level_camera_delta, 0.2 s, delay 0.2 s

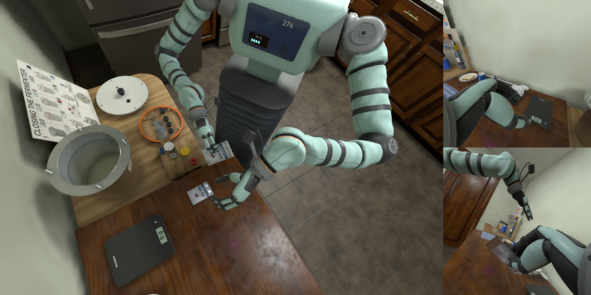R 22 619 297, 45 71 -54, -3 -60 -80, 4, tips 13 29 104, 17 45 106, 3 46 105. L 27 505 126, -69 71 14, 19 -1 98, 32, tips 13 -17 105, 18 -61 105, 4 -62 105. Base. Camera 868, 7 90 44, 100 -7 0

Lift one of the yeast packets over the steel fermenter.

R437445463527506484496t501512496i499491497m500496498 L463487523500500500501t500500500i500499500m500500500 B500500500
